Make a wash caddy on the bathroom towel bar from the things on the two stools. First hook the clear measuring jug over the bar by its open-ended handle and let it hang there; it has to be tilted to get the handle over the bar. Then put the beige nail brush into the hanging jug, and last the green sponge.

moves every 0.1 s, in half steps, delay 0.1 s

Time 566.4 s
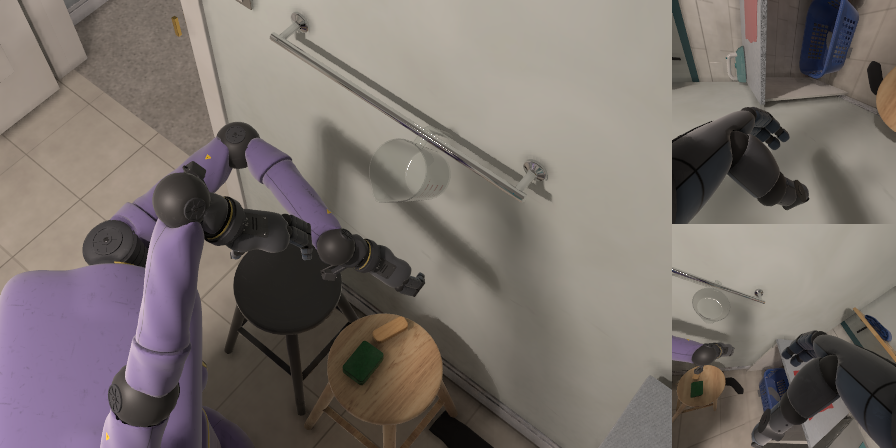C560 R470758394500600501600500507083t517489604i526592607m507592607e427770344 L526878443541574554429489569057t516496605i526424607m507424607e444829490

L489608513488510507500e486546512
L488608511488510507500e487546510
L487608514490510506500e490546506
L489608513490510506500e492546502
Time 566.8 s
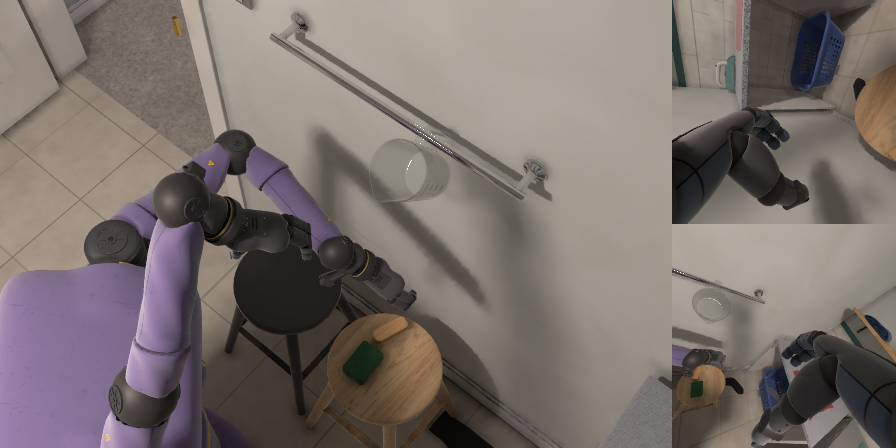C560 R470758394500600501600500507083t517489604i526592607m507592607e428770344 L524902445540580544435491575057t516496605i526424607m507424607e441839492

L488608511488510507500e495546496
L488606511488510507500e498544492
L488606511490510506500e502544487
L488604511490510506500e506542483
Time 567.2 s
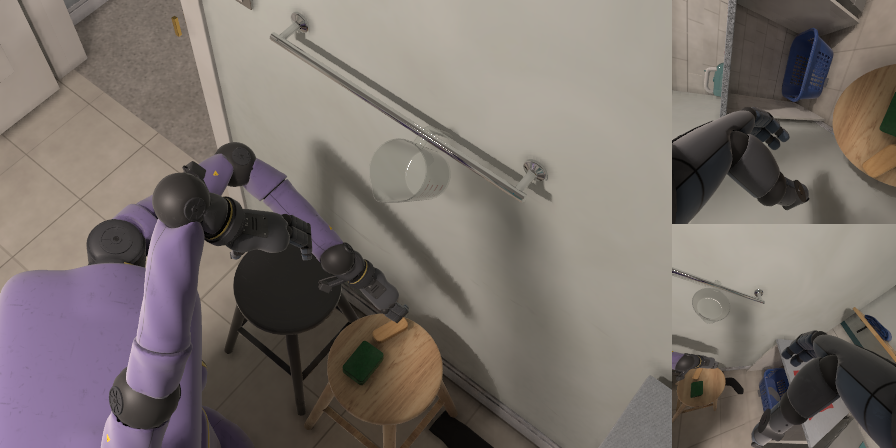C560 R470758394500600501600500507083t517489604i526592607m507592607e428769343 L521926448539586534441495581057t516496605i526424607m507424607e441849491

L491596512489510504500
L492586509491508505500
L492576507491508505500
L494562506493506504500
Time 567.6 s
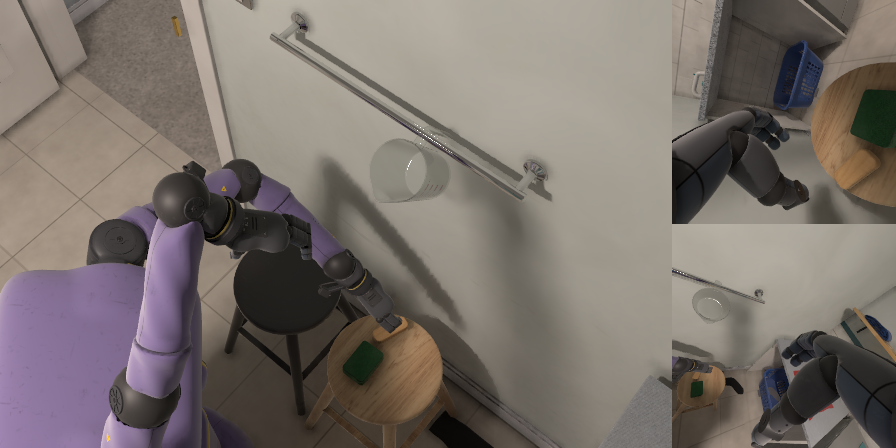C560 R470758394500600501600500507083t517489604i526592607m507592607e428769343 L519946450537590525447499585057t516496605i526424607m507424607e444856485

L496548505497504502500
L497528502498502501500
hold
hold
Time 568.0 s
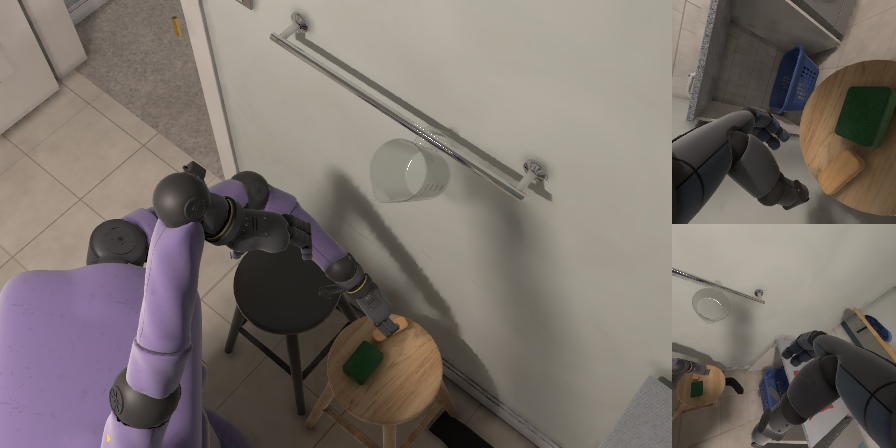C560 R470758394500600501600500507083t517489604i526592607m507592607e428769343 L519952451536591522448500586057t516496605i526424607m507424607e447858481

hold
R499508498e503506498 L497506499
R502522499e510516494 L497522499e503520505
R503538498e520528486 L497540499e505538509
R502550496501500502500e532534475 L497550499498500501500e506550510
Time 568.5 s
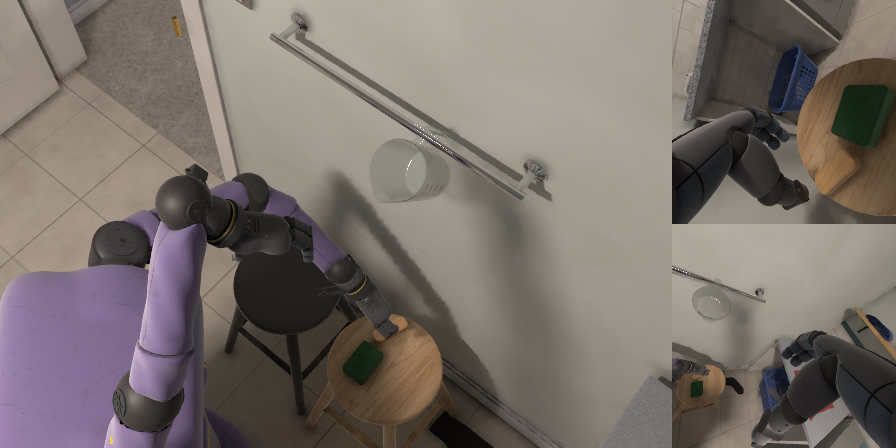C560 R471763394500600500600500507083t517489604i526592607m507592607e430772341 L518957451536591522449499586057t516496605i526424607m507424607e447863482

R500554496e535534468 L499554498e505554509
R496546498e523534480 L499546498e503550512
R495540499e513534490 L500538500e500546516
R495538499e512534493 L500532500502500499500e499542519
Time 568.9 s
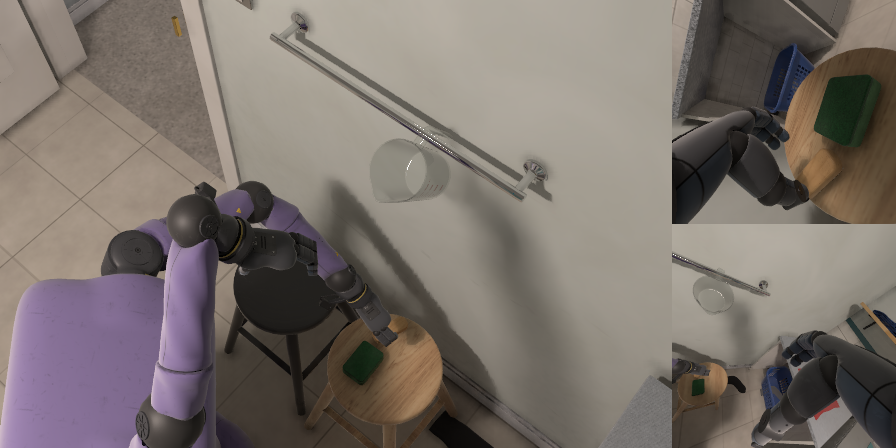C560 R471773394500600501600500507083t517489604i526592607m507592607e436780337 L518968451536591521448500586057t516496605i526424607m507424607e447874485

R500528496e504536507 L500520500e497532523
Re499520510 L500504500e497514515
L500496500499500498500e500500504
L499496498
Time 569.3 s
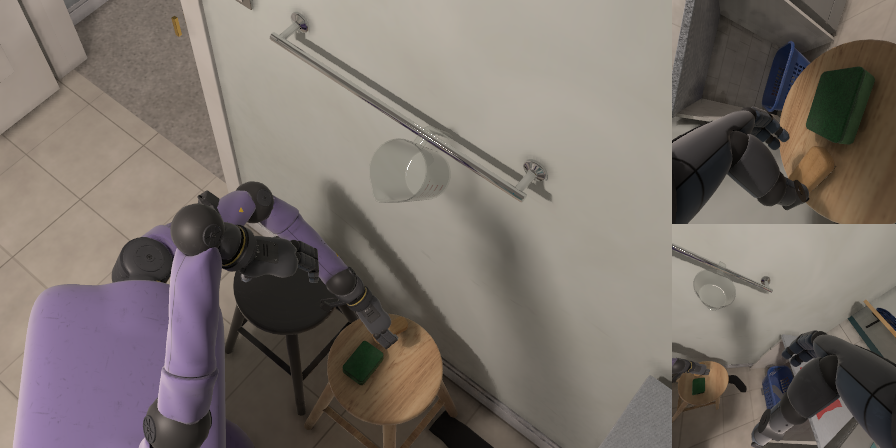C560 R471776393500600501600500507083t517489604i526592607m507592607e436784338 L519969451536591522448500586057t516496605i526424607m507424607e446878488

hold
hold
E449513
hold
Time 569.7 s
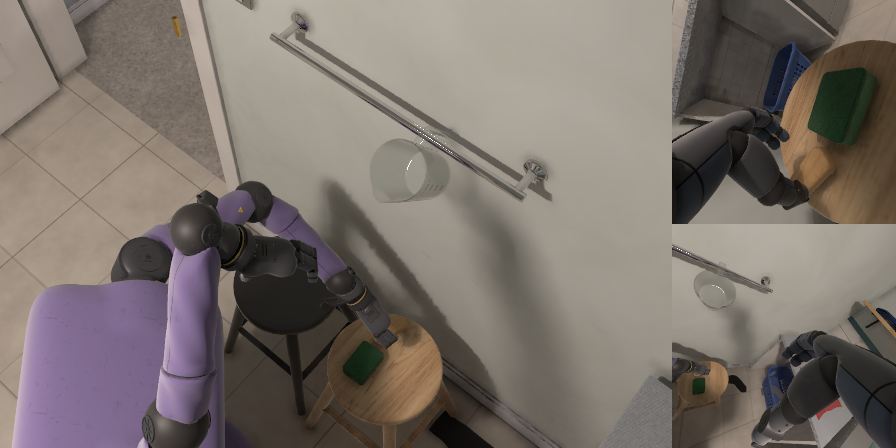C560 R472776393500600501600500507083t517489604i526592607m507592607e436784338 L518970451536591522449500586057t516496605i526424607m507424607e446878488

hold
hold
hold
hold
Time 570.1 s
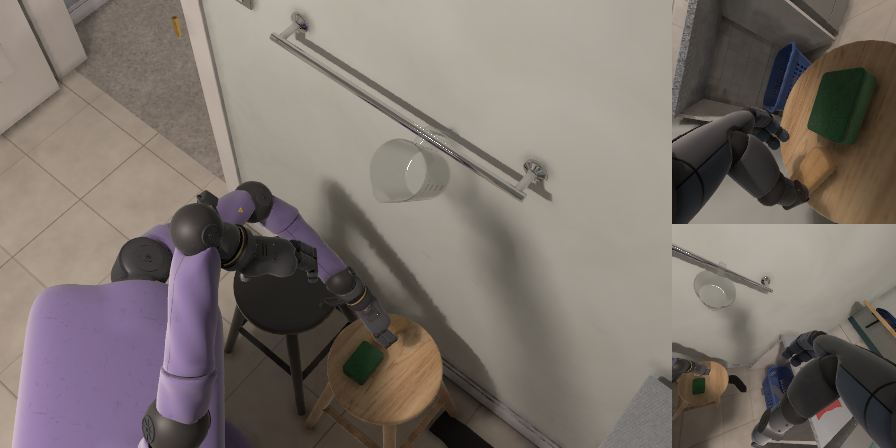C560 R472776393500600501600500507083t517489604i526592607m507592607e436784338 L518970451536591522449500586057t516496605i526424607m507424607e446878488

L498522501502502499500
L498542504
L500548506500502500500
L501542504500504500500
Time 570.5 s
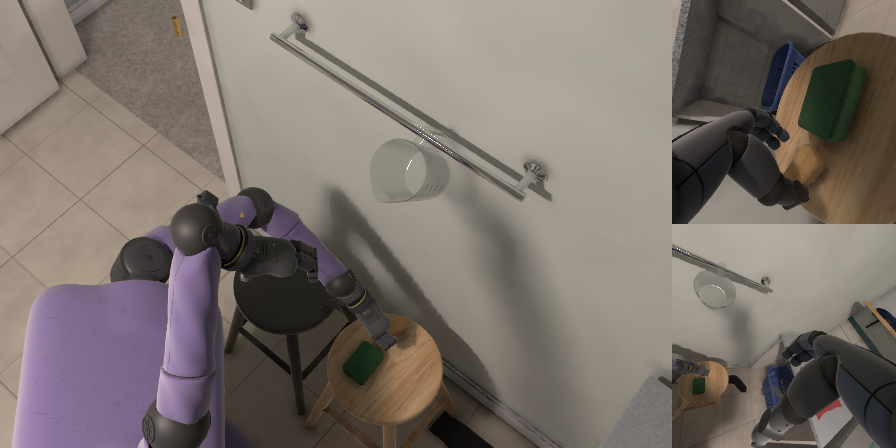C560 R472776393500600501600500507083t517489604i526592607m507592607e436785338 L519977452537591521450500586057t516496605i526424607m507424607e447882485

L500536503
L498528501
L498516501
hold
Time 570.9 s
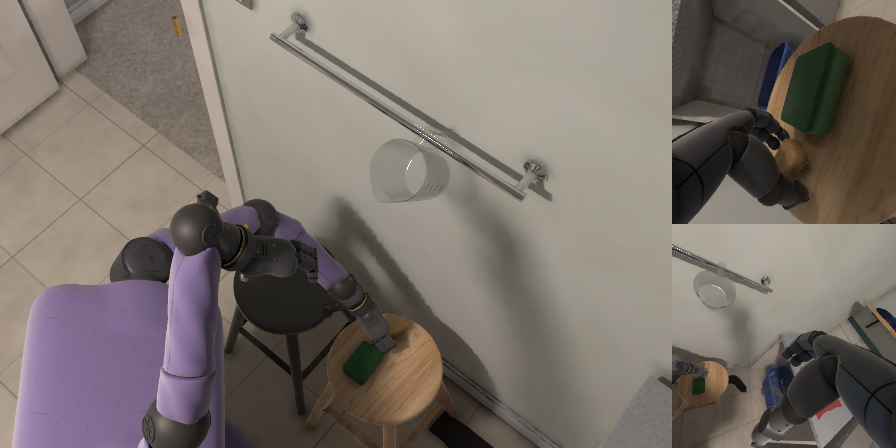C560 R472776393500600501600500507083t517489604i526592607m507592607e436784338 L519983452537591521451500587057t516496605i526424607m507424607e449886481

hold
hold
Lt500486500i500512500m500512500
hold
Lt500487500i500512500m500512500
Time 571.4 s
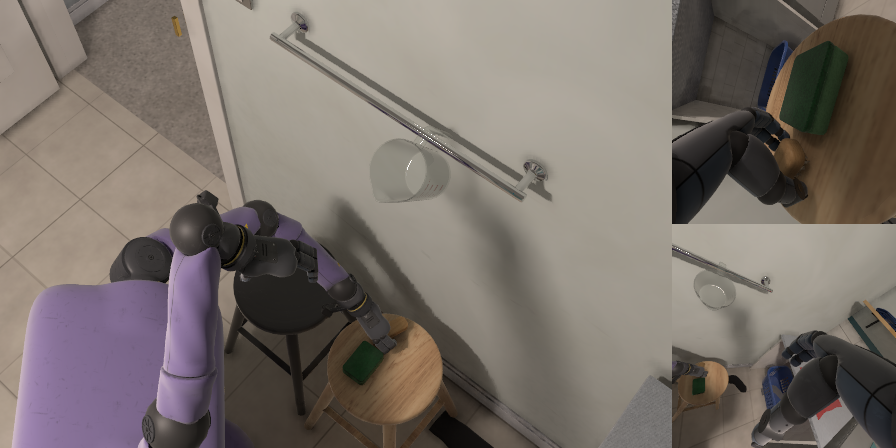C560 R472776393500600501600500507083t517489604i526592607m507592607e436784338 L519983452537591521451500587040t516487606i526432607m507432607e449886481

Lt500490500i500512500m500512500
Lt501500500i500505500m500503500
Lt501489497i500508497m500503498
Lt503473492i500515493m500507497
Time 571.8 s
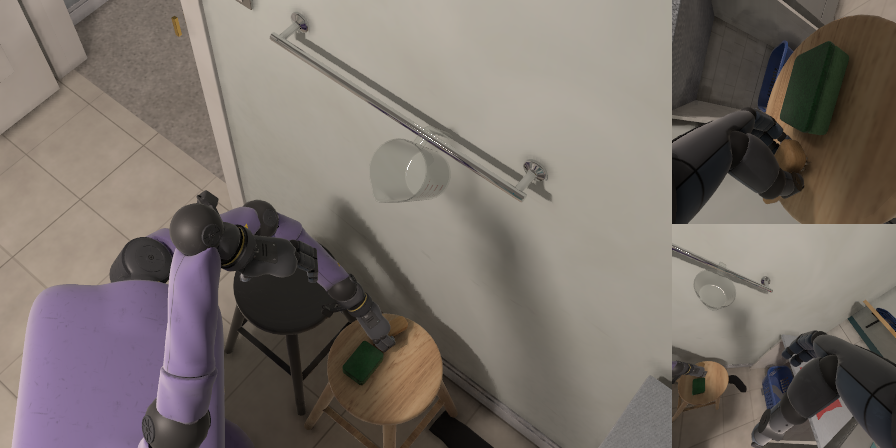C560 R472776393500600501600500507083t517489604i526592607m507592607e436784338 L519983452537591521451500587032t517485606i526438607m507438607e449886481

Lt503464487i500522490m500511496
hold
Lt503465487i500525490m500515496
Li500525489
Lt503465486
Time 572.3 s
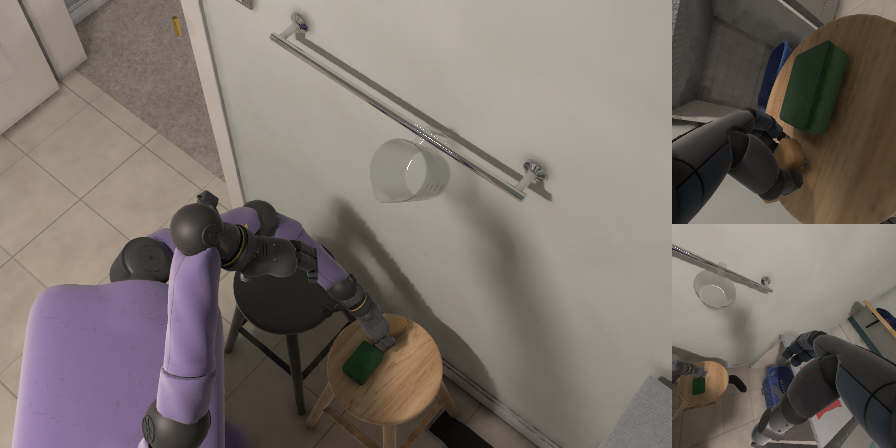C560 R472776393500600501600500507083t517489604i526592607m507592607e436784338 L519983453537591521451500587029t517483605i526438606m507438606e449886481

hold
L499484498
L497452500
L496422498499498498500
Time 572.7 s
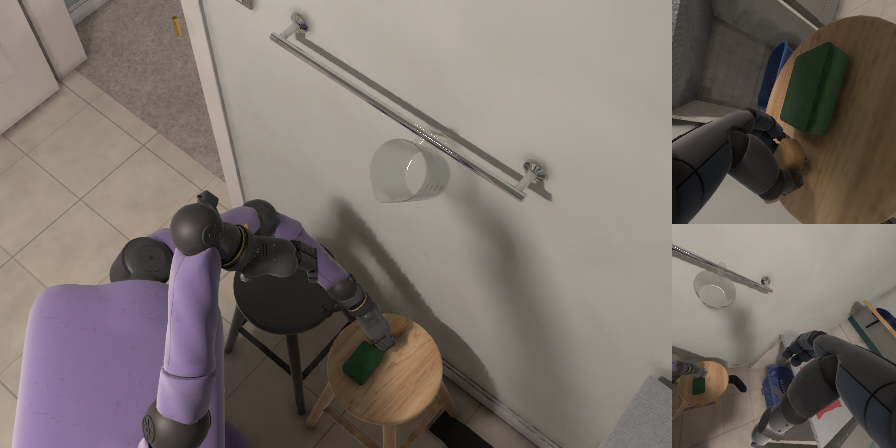C560 R472776393499600501600500507083t517489604i526592607m507592607e436785338 L519980452537591521451500587029t517483605i526438606m507438606e448883484

L490406498496494498500
L487396498492490496500
L483392499489488496500
L482392497488486495500
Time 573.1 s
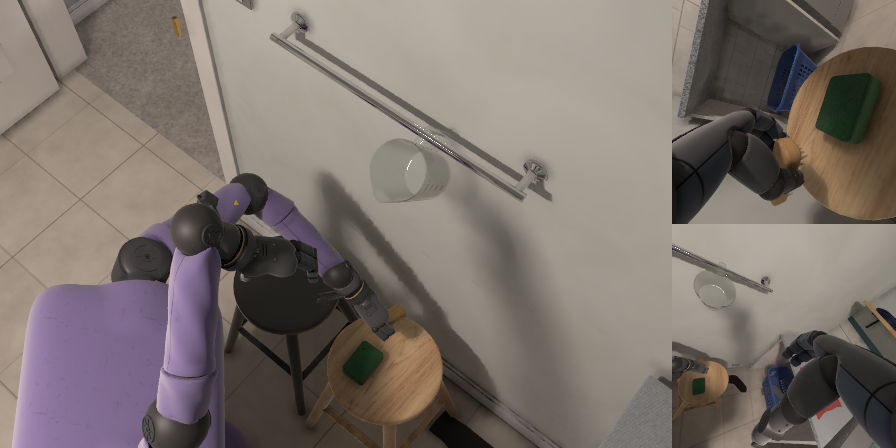C560 R472776393499600501600500507083t517489604i526592607m507592607e436784338 L517959452538591519446505584028t519482605i526438606m507438606e440871496

L481392496488484495500
L479392497486484496500
L482392497486484496500t500465487
L482392497488484495500
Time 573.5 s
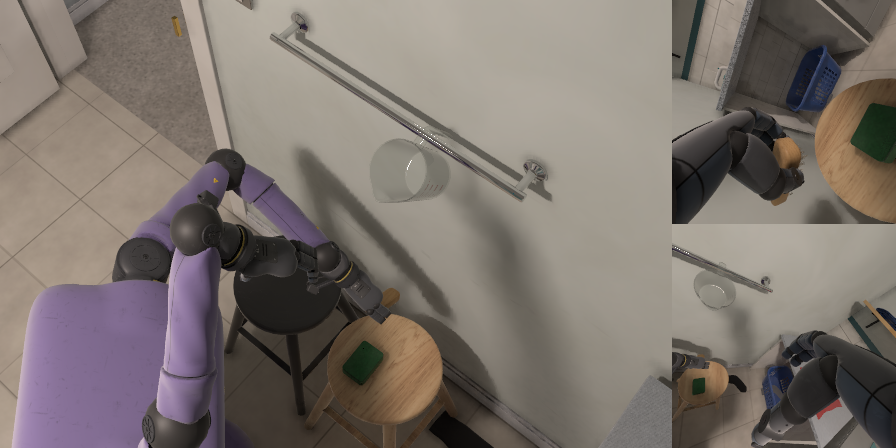C560 R472776393499600501600500507083t517489604i526592607m507592607e436784338 L513934452539591515436515576028t519482605i526438606m507438606e429863504

L481392496488484495500
L481392496488486495500
L482392497488486495500
L482392497488484495500t499465486
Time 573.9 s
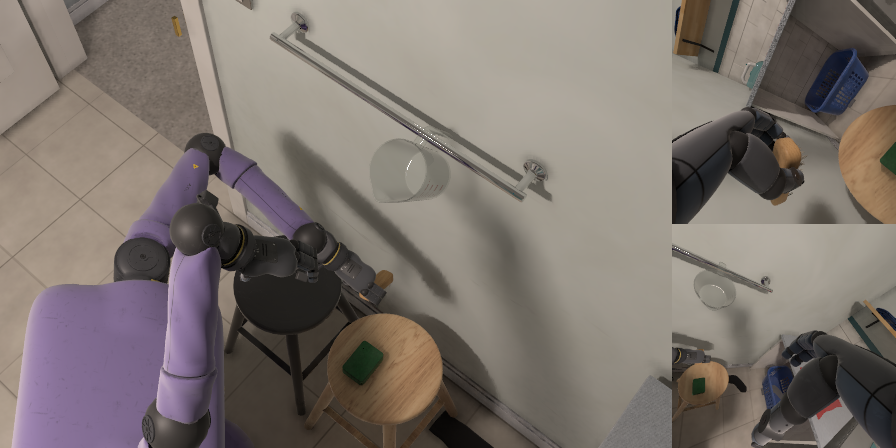C560 R472776394499600501600500507083t517489604i526592607m507592607e436785338 L509910451541591511429524566028t519482605i526438606m507438606e419856508

L481394496488484495500e469470510
L481392496488484495500e477470507
L481392496488484495500e478476505
L479394497488484495500e484480503
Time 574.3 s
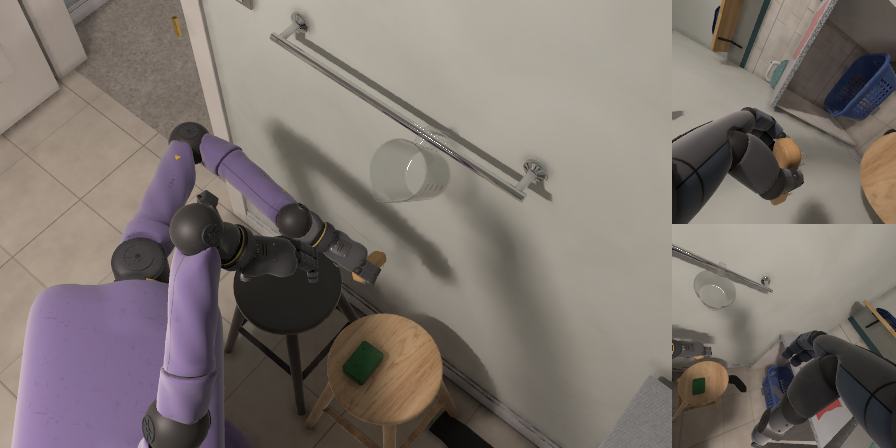C560 R472777394499600501600500507083t517489604i526592607m507592607e436785338 L506886451543590508422533554028t518482605i526438606m507438606e413850510

L479392497488484495500e487478503
L481392496488486495500
L481392496488486495500
L481392496488484495500
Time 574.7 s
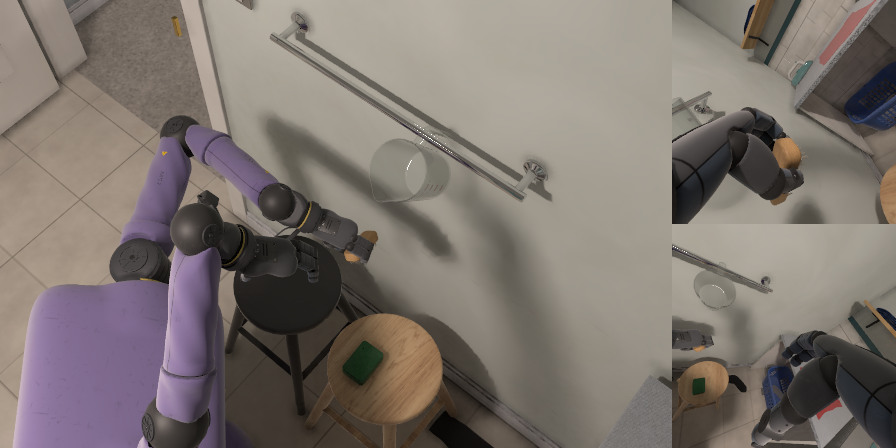C560 R472776393500600501600500507083t517489604i526592607m507592607e436785338 L502862450546589505418541540028t518482605i526438606m507438606e411846510

L481392496488484495500
L481392496488484495500t498465486
L482392497488484495500
L486392496488484495500
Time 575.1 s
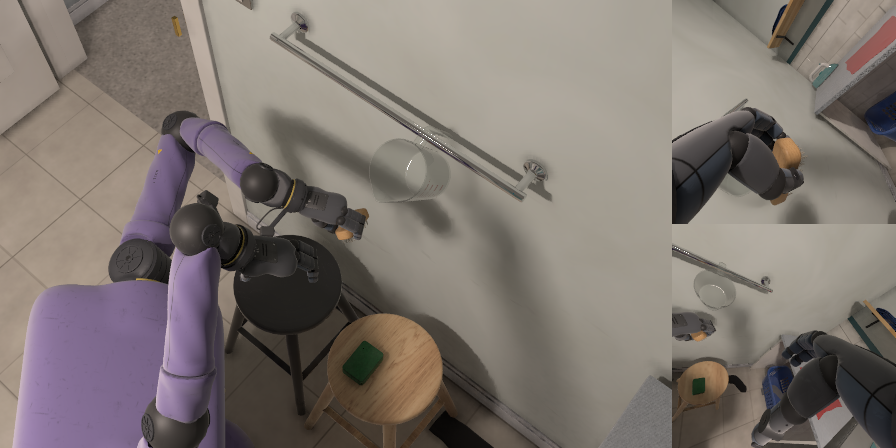C560 R472776394500600501600500507083t517489604i526592607m507592607e436785338 L498838450549587502416547526028t518482605i526438606m507438606e415840509

L493392498486484493500e533456483
L503396500485482494500e534454482
L517404504485482494500e540456476
L532420504488482495500e545460473
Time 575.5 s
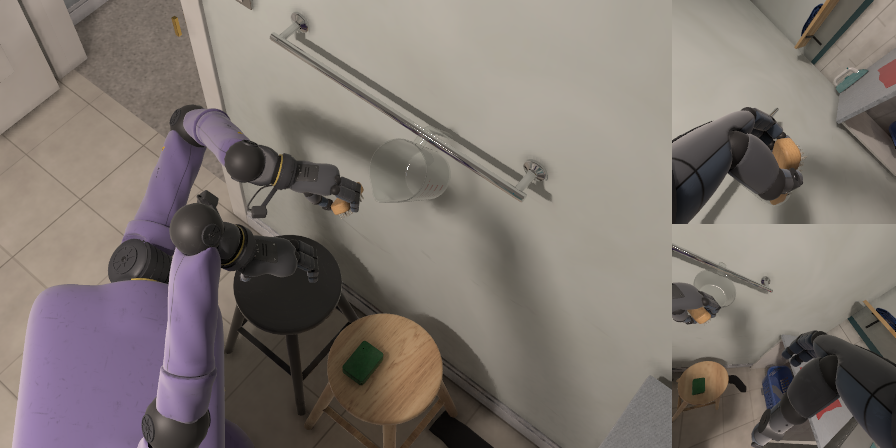C560 R472776393500600501600500507083t517489604i526592607m507592607e436784338 L499814450553585499415552509028t517482605i526438606m507438606e423830505

L543436508489484493500e539468475
L546454508490488495500
L545472509493490495500
L532486507495492497500
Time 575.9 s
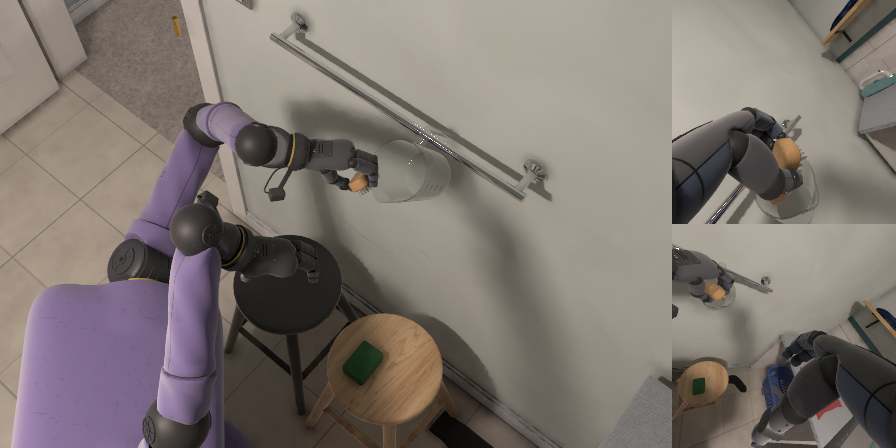C560 R472776393500600501600500507083t517489604i526592607m507592607e436784337 L508801452555583498417555495028t517482605i526438606m507438606e431825500

L513494502
hold
L497500497502500499500
hold
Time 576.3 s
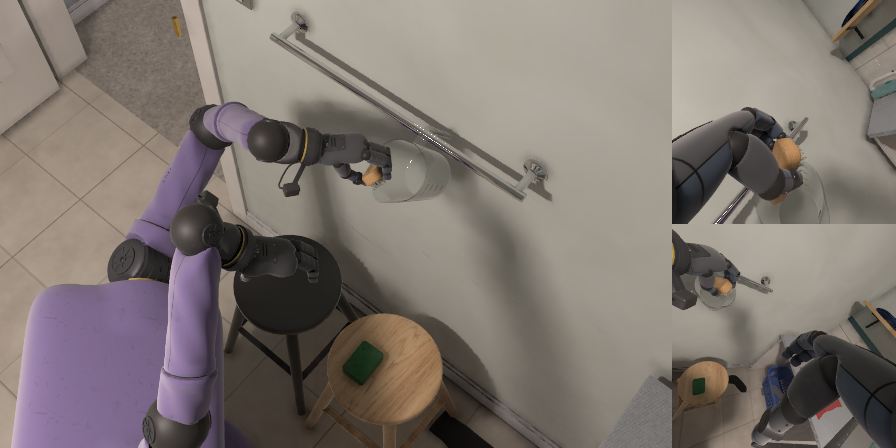C560 R472776393500600501600500507083t517489604i526592607m507592607e436784337 L512800453556583498418556492028t517482605i526438606m507438606e432825499

L505512503
L517530514
L525544523
L529548525500500497500
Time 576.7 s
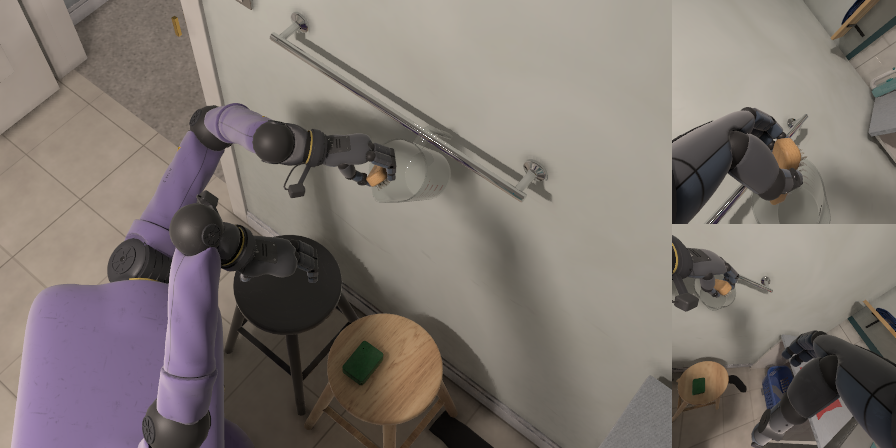C560 R472776394500600501600500507083t517489604i526592607m507592607e436784337 L515806456556583498418556493028t517482605i526438606m507438606e431828501

L530548527
L530548527
L529546525499498498500
L527542522t498466486
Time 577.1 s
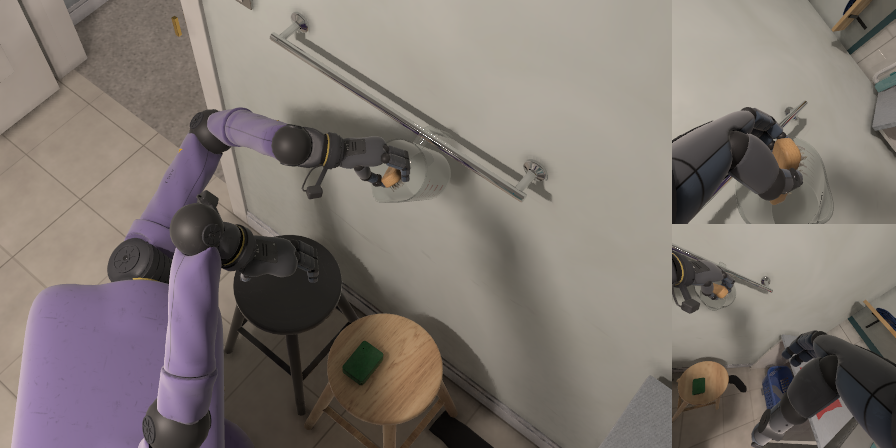C560 R472776394500600501600500507083t517489604i526592607m507592607e436784337 L522816462558582498418557492028t517482605i526438606m507438606e430834503

L521536519
L519528516e494506505
L512520508
L503508503
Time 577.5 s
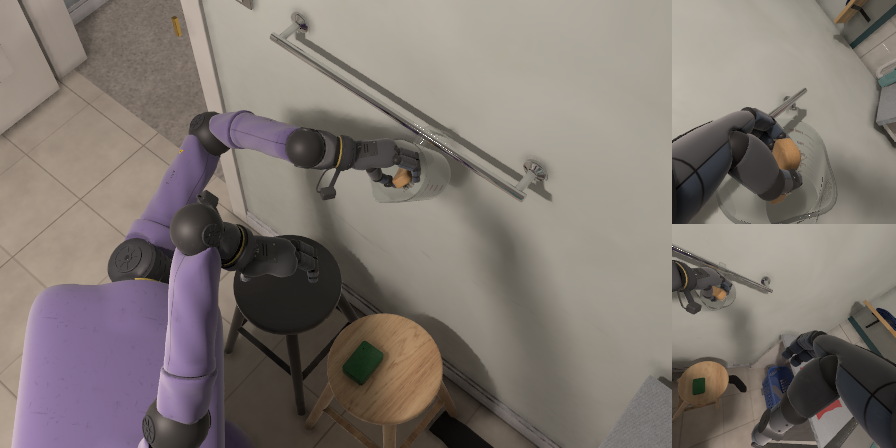C560 R472776394499600501600500507083t517489604i526592607m507592607e436785338 L527823465558582498419557492028t516482605i526438606m507438606e429836504

hold
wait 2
Lt498481495i500513496m500507498
Lt500501500i500501500m500501500
Lt500502500i500498500m500498500
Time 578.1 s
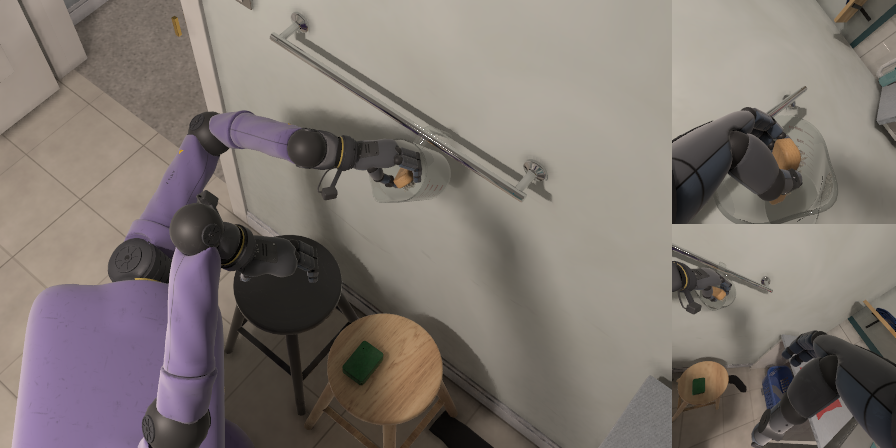C560 R472776394500600501600500507083t517489604i526592607m507592607e436784338 L527823466558582498419557492029t516483605i526438606m507438606e429837504

Lt500503500i500496500m500496500
Lt500509500i500491500m500490500
Li500493500m500489500
Lt500504500i500496500m500496500
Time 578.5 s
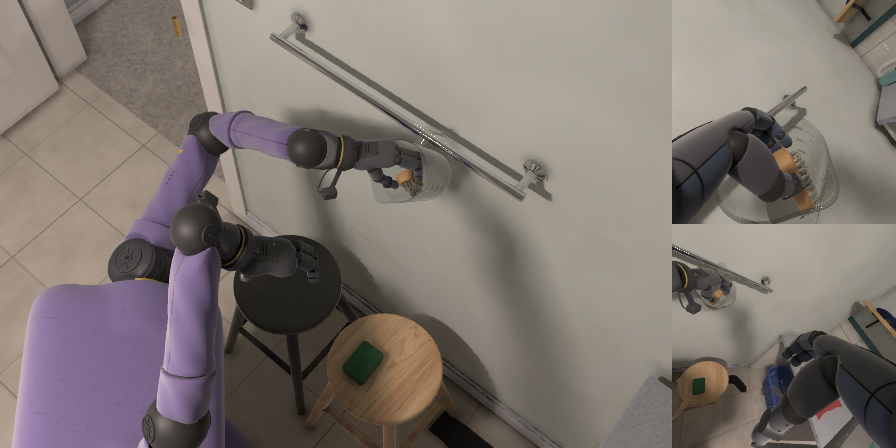C560 R472776394500600501600500507083t517489604i526592607m507592607e436784338 L527823466558582498419557492043t516490606i526431607m507431607e429837504

Lt500499500
Li500501500
Lm500501500
Lt500499500
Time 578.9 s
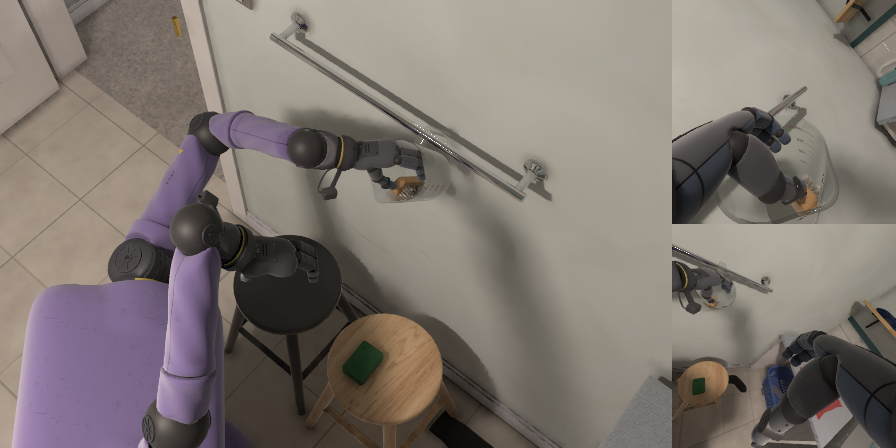C560 R472776393500600501600500507083t517489604i526592607m507592607e436784338 L527823466558582498419557492046t517491606i526429607m507429607e429837504

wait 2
L483478486t500512500i500488500m500488500
L468454472t500519499i500481500m500481500
L462446461502500499500
L466454453503502500500
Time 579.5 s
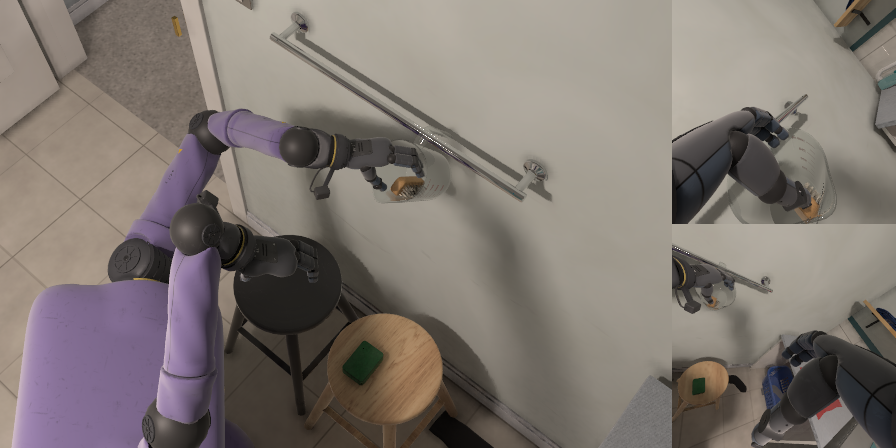C560 R472776393500600501600500507083t517489604i526592607m507592607e436784338 L522815461558581499419558492078t517507605i526413607m507413607e430833503

L484490438508504504500
L502530422515506506500
L506566427521508506500
L499588440521510506500e518512493
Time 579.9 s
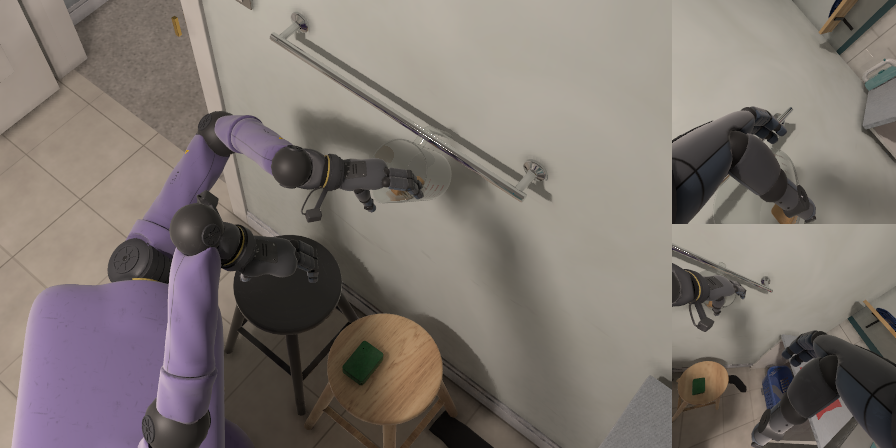C560 R472776393499600501600500507083t517489604i526592607m507592607e436785338 L521820446555583505417555501083t517510605i526410607m507410607e437831499

L492600457521510506500e507522502
L488604468518510506500e502528506
L486608478518508506500e498532510
L484610484518508506500e498532507
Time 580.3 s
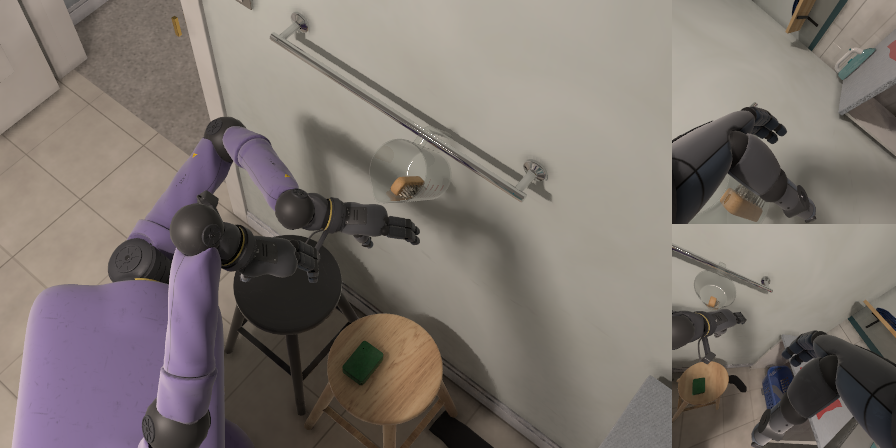C560 R472776393500600501600500507083t517489604i526592607m507592607e436785338 L519843439552584513415550515083t517510605i526410607m507410607e437837500

L483610486518508506500
L483610486518508506500
L483608486518508506500
L483608489518508506500
